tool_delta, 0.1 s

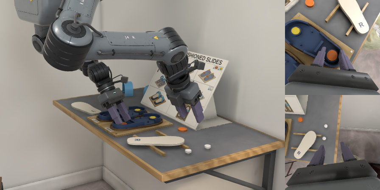R 155 395 1211, 34 87 36, 73 -1 -68, 52. L -71 520 1528, 47 83 -30, -54 0 -84, 44. Base. Camera 1361, 0 26 96, 100 -1 0

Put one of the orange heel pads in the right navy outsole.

R500500500 L500501500500500500505 B500500500
